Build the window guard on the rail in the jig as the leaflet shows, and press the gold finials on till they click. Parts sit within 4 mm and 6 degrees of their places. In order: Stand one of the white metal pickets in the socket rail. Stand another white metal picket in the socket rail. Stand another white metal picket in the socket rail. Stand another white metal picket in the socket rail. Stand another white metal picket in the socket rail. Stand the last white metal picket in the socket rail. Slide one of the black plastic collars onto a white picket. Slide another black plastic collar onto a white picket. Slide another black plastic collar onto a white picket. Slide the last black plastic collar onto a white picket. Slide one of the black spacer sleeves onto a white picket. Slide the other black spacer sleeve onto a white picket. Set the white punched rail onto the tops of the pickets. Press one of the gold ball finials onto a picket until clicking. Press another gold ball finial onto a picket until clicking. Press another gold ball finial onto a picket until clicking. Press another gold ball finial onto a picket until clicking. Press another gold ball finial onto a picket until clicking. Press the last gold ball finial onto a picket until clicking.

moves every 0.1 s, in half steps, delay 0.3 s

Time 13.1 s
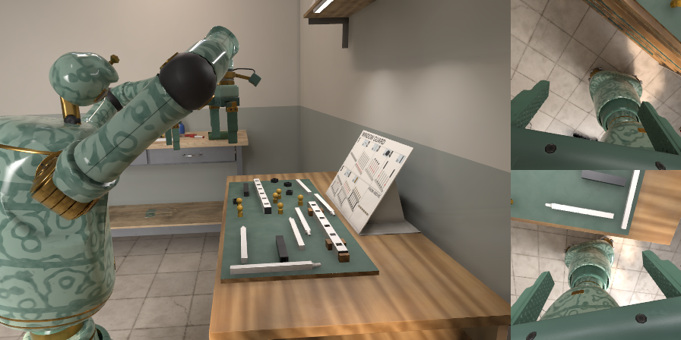C513 R475532468500600500541500409110e467497399 L421551556499600500542500409110e359509591

hold
R499500499 L505498515501500496500
L514494541505500488500
L525492564512500476500
L530490577518500460500
L533488582522500453500
L533486582525500450500
R500498500 L534484581524500448500
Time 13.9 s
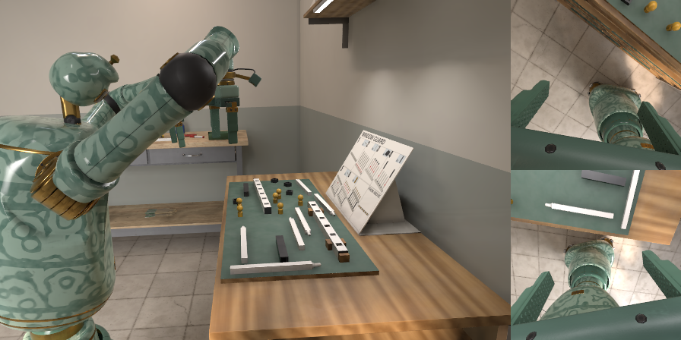C513 R475532468500600500541500409110e467497399 L425550567513599506542500409110e356512593

L534482581522500450500
L528482575520500458500
L521484566515500473500
L513490542509500484500
L506496517
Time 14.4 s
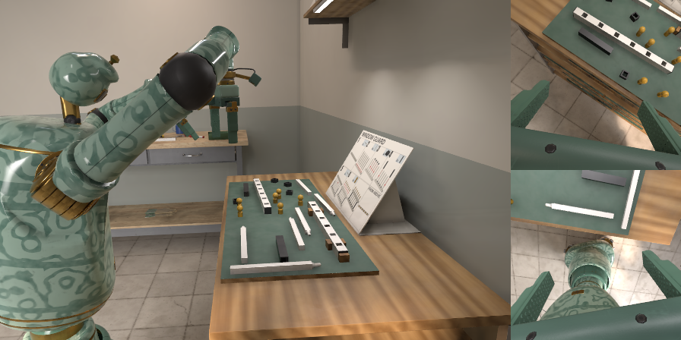C513 R475532468500600500541500409110e467497399 L435546591556579525541500409110e340530597

hold
hold
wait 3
L500498497
hold
L499498499
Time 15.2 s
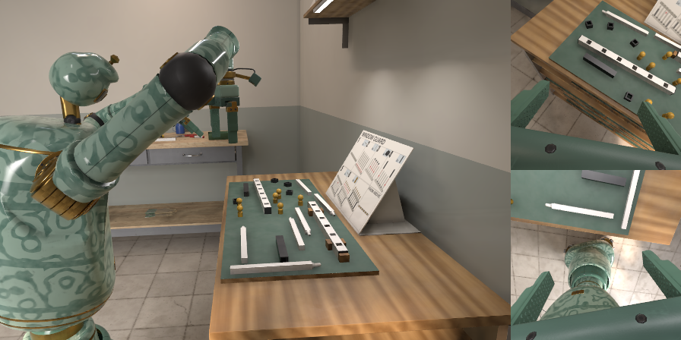C513 R475532468500600500541500409110e467497399 L437545596562573528541500409110e338532597

hold
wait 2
B501502499
B504504497
B507507494
B509510492
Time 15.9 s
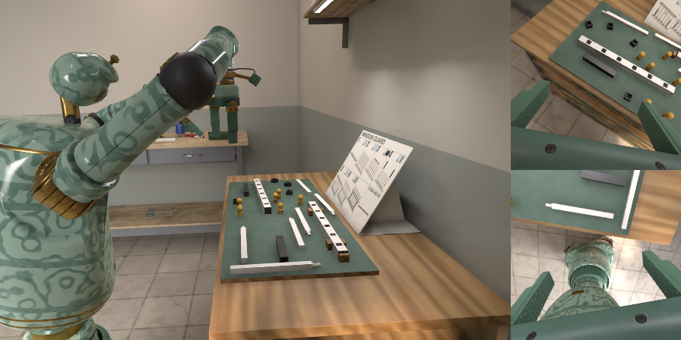C513 R475532468500600500541500409110e467497399 L437545596562573528541500409110e338532597

B511513490
B513515488
B515517486
B518520484
B520521483
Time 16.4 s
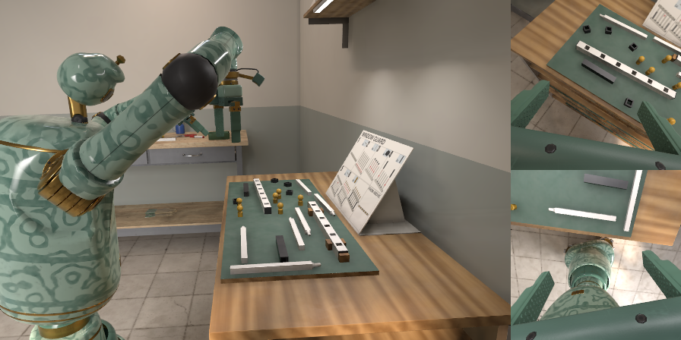C513 R477532471500600500539500408110e467497402 L443545600563573527539500408110e343532603

B521523482
B522525480
B525527478
B526528478
B526529477
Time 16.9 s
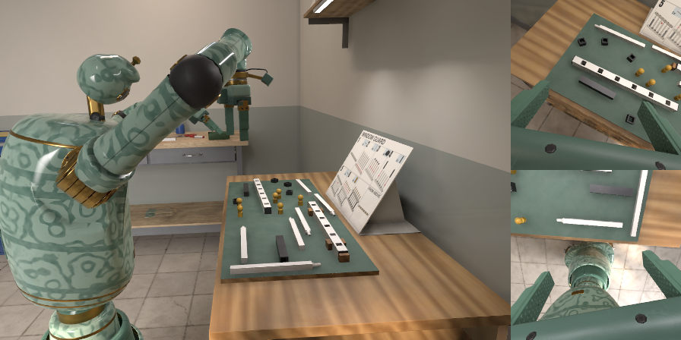C513 R483532478500600500533500405110e468497409 L457545609564573522533500406110e357532618

B527530476
B528531476
B528531476
B528530476
B527530476
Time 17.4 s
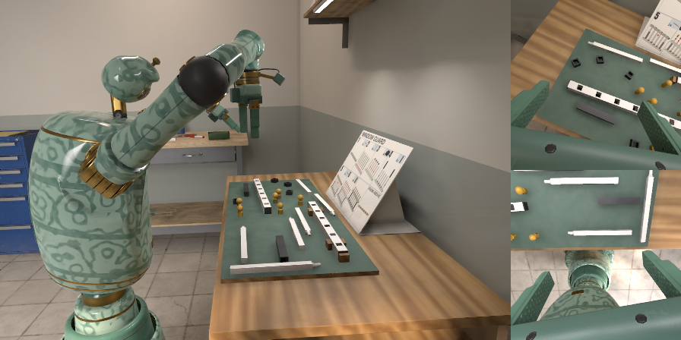C513 R491532487500600500524500403110e470497420 L477545620566573517524500403110e377532637

B526529477
B526528477
B525527478
B523526480
B522524481
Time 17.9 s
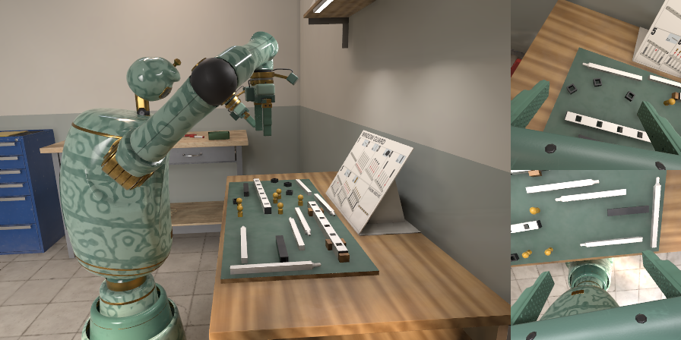C513 R500532496500600500515500401110e474497431 L498545630567573511515500401110e401532655

B520522482
B519521484
B517519485
B514516487
B512513490
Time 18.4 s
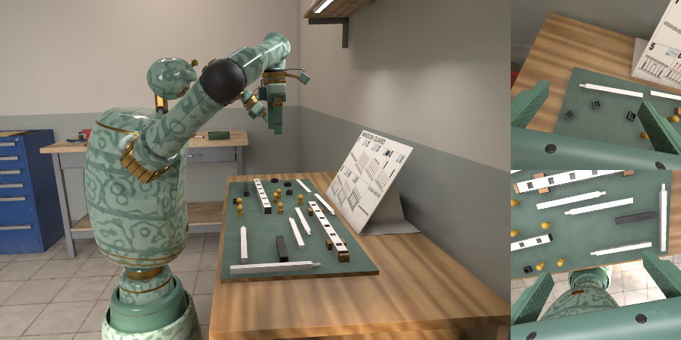C513 R509532502500600500508500400110e478497440 L517545636568573506508500400110e422532669

B510511492
B508509493
B505506495
hold
hold
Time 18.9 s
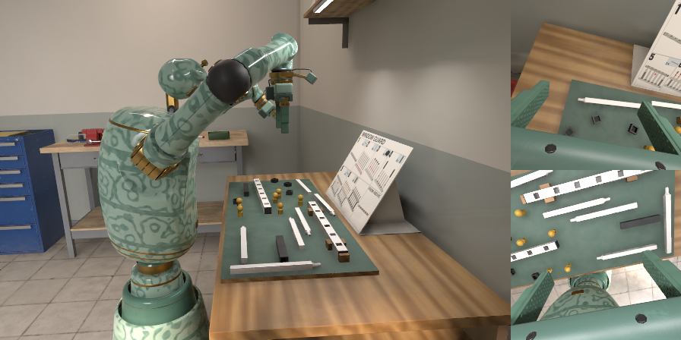C513 R514532506500600500504500400110e480497445 L527545639568573503504500400110e435532677

hold
hold
R512520522501504501460
R527544544504512501460
R542566566511528502460
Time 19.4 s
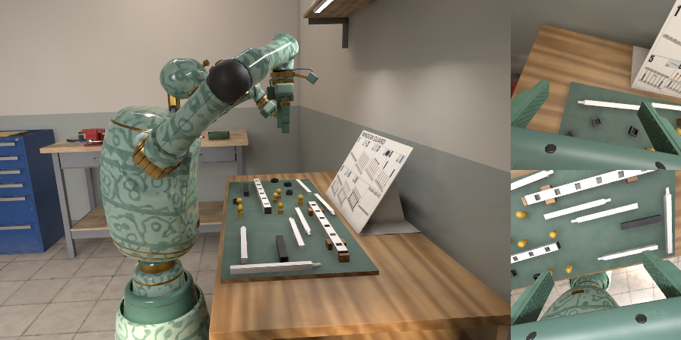C513 R514532506500600500503500400110e481497446 L529545639568573502503500400110e438532678

R549576579519546504470
R551582586523560508500
R553582590527570512500
R553582590529572516500
R553580590529570519500
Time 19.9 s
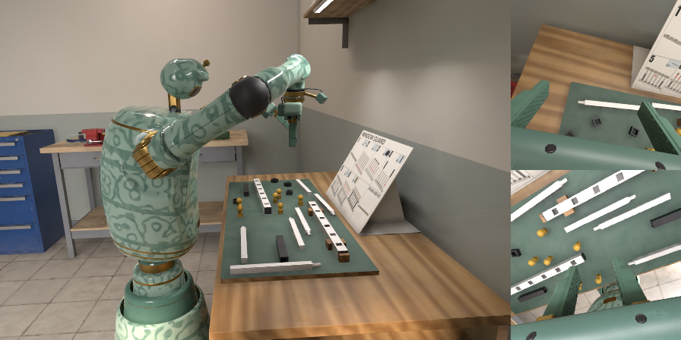C513 R524547522498600510477509403040e491506453 L529545639568573503503500400110e438532678

R553580587528568520500
R553578587526566525500
R554580589527566530500
R554580589525564532500
R551582586522554529500
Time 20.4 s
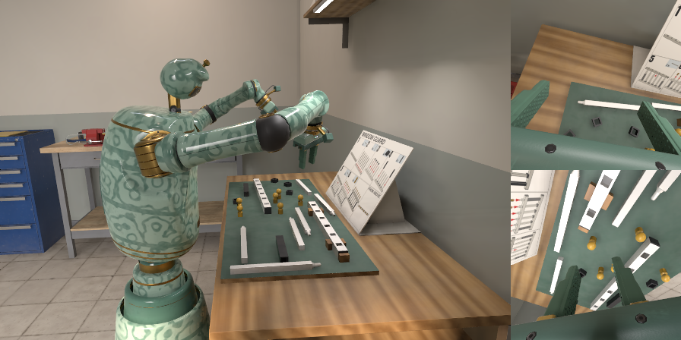C513 R539569546495593535421518441040e503528464 L529545639568573503503500400110e438532678

R548580578516540521500
R535572560510524512500
R520558538504510504500
R511532518
hold
